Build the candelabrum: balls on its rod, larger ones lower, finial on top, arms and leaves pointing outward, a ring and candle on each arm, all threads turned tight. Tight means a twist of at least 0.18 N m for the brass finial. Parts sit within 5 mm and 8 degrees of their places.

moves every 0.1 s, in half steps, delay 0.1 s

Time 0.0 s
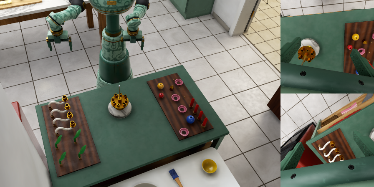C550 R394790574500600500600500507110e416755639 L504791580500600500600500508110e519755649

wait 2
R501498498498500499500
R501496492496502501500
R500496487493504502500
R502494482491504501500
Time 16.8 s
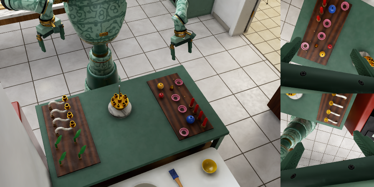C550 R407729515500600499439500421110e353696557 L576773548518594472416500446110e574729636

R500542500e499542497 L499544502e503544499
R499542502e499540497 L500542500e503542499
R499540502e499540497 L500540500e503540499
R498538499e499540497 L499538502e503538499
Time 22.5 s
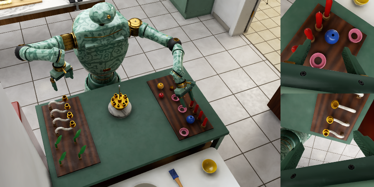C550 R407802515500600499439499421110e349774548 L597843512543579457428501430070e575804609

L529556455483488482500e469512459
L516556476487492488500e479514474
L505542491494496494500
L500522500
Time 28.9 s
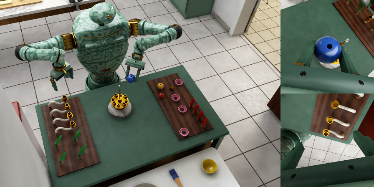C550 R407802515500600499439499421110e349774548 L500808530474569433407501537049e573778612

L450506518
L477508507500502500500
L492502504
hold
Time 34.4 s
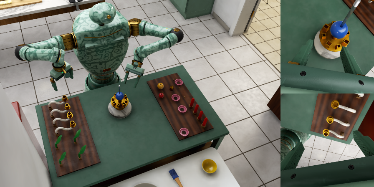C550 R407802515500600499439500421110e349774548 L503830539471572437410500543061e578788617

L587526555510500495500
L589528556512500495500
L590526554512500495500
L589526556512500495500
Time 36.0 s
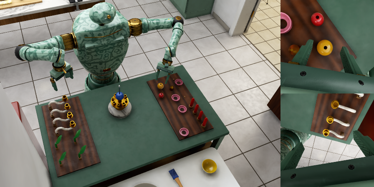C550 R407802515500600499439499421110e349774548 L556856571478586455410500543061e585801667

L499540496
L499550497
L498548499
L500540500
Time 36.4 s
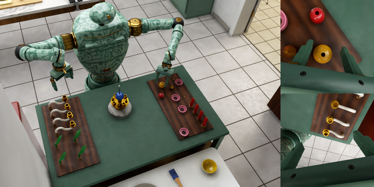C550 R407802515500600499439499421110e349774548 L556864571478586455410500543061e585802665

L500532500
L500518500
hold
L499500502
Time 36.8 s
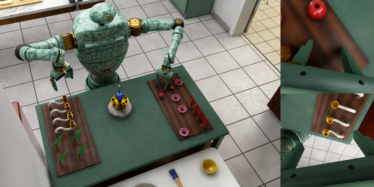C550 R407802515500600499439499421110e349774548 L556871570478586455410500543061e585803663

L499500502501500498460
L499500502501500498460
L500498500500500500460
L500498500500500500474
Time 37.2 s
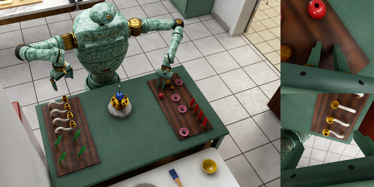C550 R407802515500600499439499421110e349774548 L556871571479587455410500543026e585803663

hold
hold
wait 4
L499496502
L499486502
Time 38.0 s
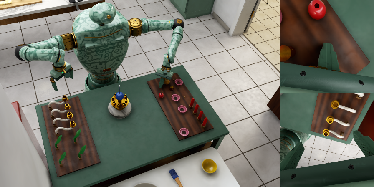C550 R407802515500600499439499421110e349774548 L556871570479587455410500543000e585803663

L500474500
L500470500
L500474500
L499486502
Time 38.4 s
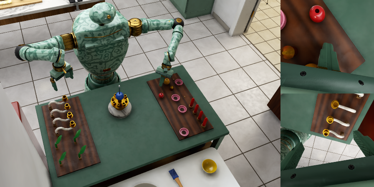C550 R407802515500600499439499421110e349774548 L556866570479587455410500543000e585803664

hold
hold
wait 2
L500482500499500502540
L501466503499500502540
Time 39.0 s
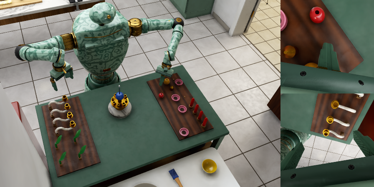C550 R407802515500600499439499421110e349774548 L556864571479587455410500543000e585802665

L501464503500500500540
L499470502500500500531
L499482502
L500492500
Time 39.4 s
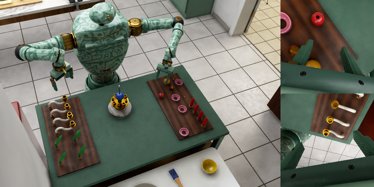C550 R407802515500600499439499421110e349774548 L556857571478586454410500543061e585802666

hold
hold
L514494515
L530486531
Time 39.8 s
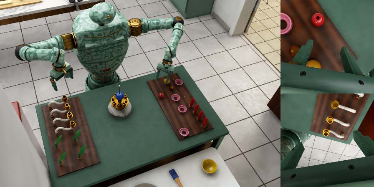C550 R407802515500600499439500421110e349774548 L556857571478586455410500543061e585801666

L546480546
L554482553
L540504538
L518524516
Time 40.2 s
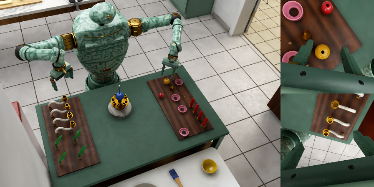C550 R407802515500600499439500421110e349774548 L566853581478586454410500543061e581802678

L505520504
L501508503
L499500502
hold
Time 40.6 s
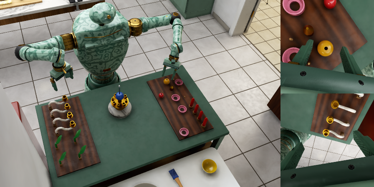C550 R407802515500600499439500421110e349774548 L568857582478586455410500543061e581802679

hold
hold
L498518499
L498538499
L499548497
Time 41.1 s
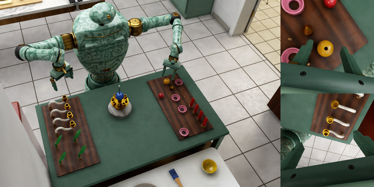C550 R407802515500600499439499421110e349774548 L567858582478586455410500543061e581802679

L498548499
L498540499
L499532502
L501518503501498498500
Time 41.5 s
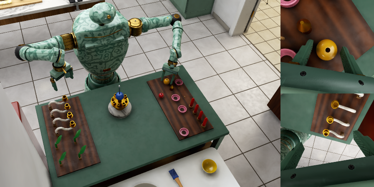C550 R407802515500600499439499421110e349774548 L567870581478586455410500543061e582803677

hold
L500498500500500500500
L500498500500500500460
L500500500500500500460
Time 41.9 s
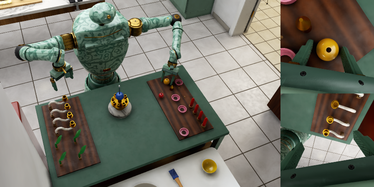C550 R407802515500600499439499421110e349774548 L567871581479587455409500543061e582803676

L497500501500500500460
L499498502500500500490
L500498500500500500490
L500498500500500500490
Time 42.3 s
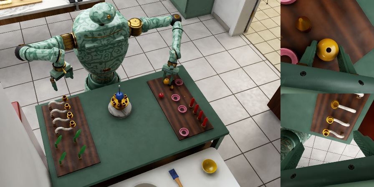C550 R407802515500600499439499421110e349774548 L567871581479587455409500543044e582803676

hold
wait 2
L500486500
L500472500
L499470502
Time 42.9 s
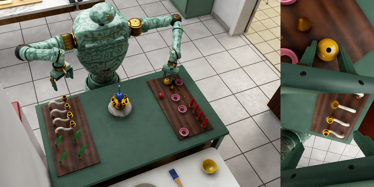C550 R407802515500600499439499421110e349774548 L567870581479587455409500543044e582803676

L499474502
L498484499
L498494499
hold
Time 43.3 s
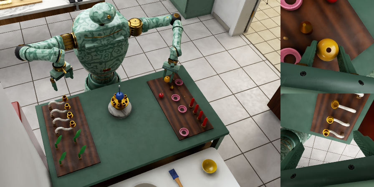C550 R407802515500600499439499421110e349774548 L567865581479587455409500542044e581802678

hold
L498476499
L493450496
L477430486
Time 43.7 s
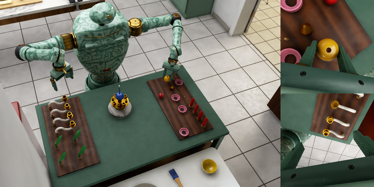C550 R407802515500600499439499421110e349774548 L567861581479587455409500542044e581802678

L457424476
L440428464
L430440457
L423446452
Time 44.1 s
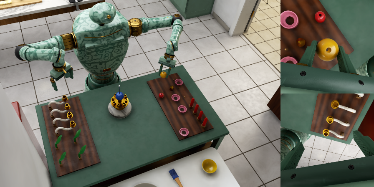C550 R407802515500600499439499421110e349774548 L557846575479587455409500542044e583801673

L421448452e516474417
L422450454
L422448454
L422452454
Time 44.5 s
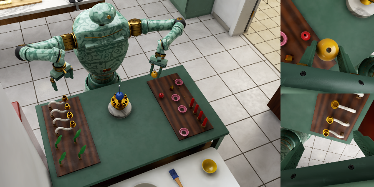C550 R407802515500600499439499421110e349774548 L542836566479587455409500542044e586796655

L423450452
L423450452
L422450454
L422448454e467456414
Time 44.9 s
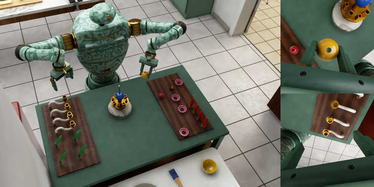C550 R407802515500600499439499421110e349774548 L523825554479587455409500542044e584789634

L422450454e459452418
L420448454
L423450452
L423454452
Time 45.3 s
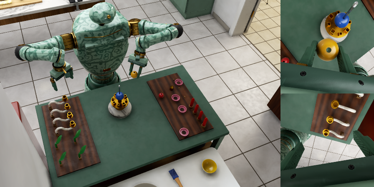C550 R407802515500600499439499421110e349774548 L505814544479587455409500542044e575779615

L426462455
L443482467
L464502480
L484508491
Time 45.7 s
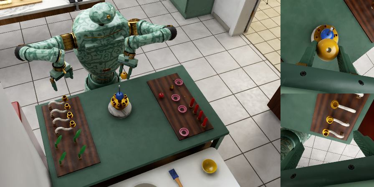C550 R407802515500600499439499421110e349774548 L491808535479587455409500542044e563772601

L497502497499502502500
hold
hold
L490500484
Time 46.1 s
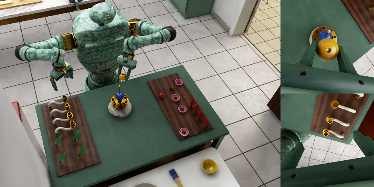C550 R407802515500600499439499421110e349774548 L490809534478587455410500543044e562773599

L482500465
L479502455499500497500
L480502456
L486506472
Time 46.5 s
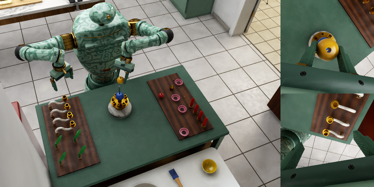C550 R407802515500600499439499421110e349774548 L487810526479587455410500543044e557773595

L493510489
L499506497
hold
hold
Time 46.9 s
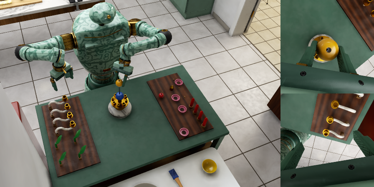C550 R407802515500600499439499421110e349774548 L485811523479587455410501543044e554774592

hold
L501500503
L501504503
L499508502
L499508502
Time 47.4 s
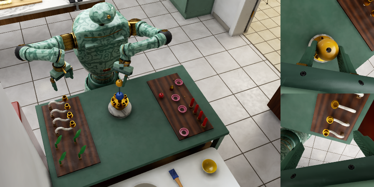C550 R407802515500600499439499421110e349774548 L485812524479587455410501543044e554774592

L499508502
L499508502
hold
L500500500
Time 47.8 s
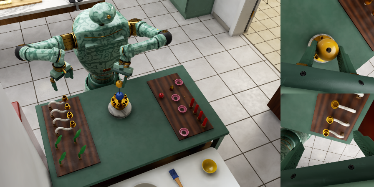C550 R407802515500600499439500421110e349774548 L485814524479587455410501543044e555775592

hold
hold
L499518502
L499538502
L501554503
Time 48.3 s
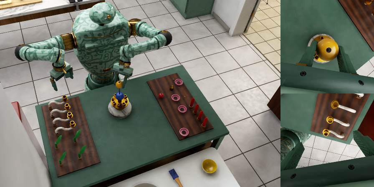C550 R407802515500600499439499421110e349774548 L485816524479587455410501543044e555776592

L501560503
L499556502
L499546502
L499530502
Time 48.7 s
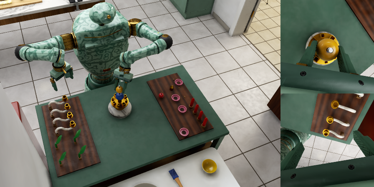C550 R407802515500600499439500421110e349774548 L485828524479587455410501543044e557783591

L499516502
L501506503500498500500
hold
hold
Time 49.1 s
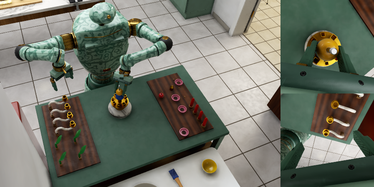C550 R407802515500600499439499421110e349774548 L485833524479586454410501543044e557786590

L499500502500500500516
hold
L500500500
hold
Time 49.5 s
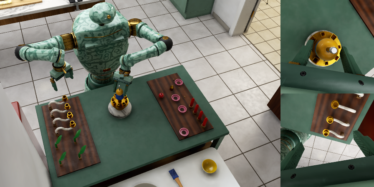C550 R407802515500600499439500421110e349774548 L485833524479586454409500542060e557786590

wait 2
L501496503
L502478507
L506454514500500500492
L519434525
